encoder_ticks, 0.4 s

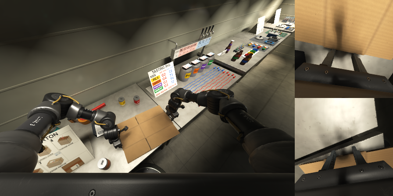R joints 67 16 -106 60 -59 -9 18, 552 -197 18, 1 -1 -100, -89 -46 0, 50. L joints 66 27 -123 107 -53 -32 103, 341 211 12, -1 1 -100, -89 -46 0, 50. Torso joints 874. Base. Head 0 50. Camera 127 0 786, 64 0 -77, 0 -100 0
2807,2230,837,2733,1373,1942,2251,50,2800,2354,654,3261,1440,1685,3221,50,874,0,0,2048,2049,2617

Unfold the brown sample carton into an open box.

2834,2244,862,2813,1328,1926,2306,50,2801,2343,661,3253,1441,1690,3222,50,874,0,0,2048,2048,2617
